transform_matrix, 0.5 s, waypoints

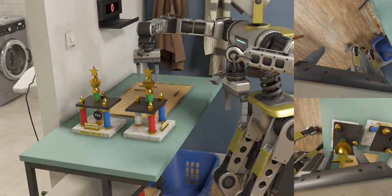R 491 -100 249, -1 0 -100, 95 -31 -1, 62. L 308 350 229, 0 0 -100, 0 -100 0, 110. Base. Camera 937 1616 793, -23 -91 -34, -96 26 -5
right matrix: 0.308 0.951 -0.008 0.491 0.951 -0.308 -0.004 -0.100 -0.006 -0.007 -1.000 0.249; gripper: 0.062
left matrix: 1.000 0.000 0.000 0.308 0.000 -1.000 -0.002 0.350 0.000 0.002 -1.000 0.229; gripper: 0.110
base: 0.000 0.000 0.000

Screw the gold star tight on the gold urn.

right matrix: -0.674 0.739 -0.005 0.491 0.739 0.674 -0.004 -0.100 0.001 -0.006 -1.000 0.250
left matrix: 1.000 0.000 0.000 0.307 0.000 -1.000 -0.002 0.351 0.000 0.002 -1.000 0.229
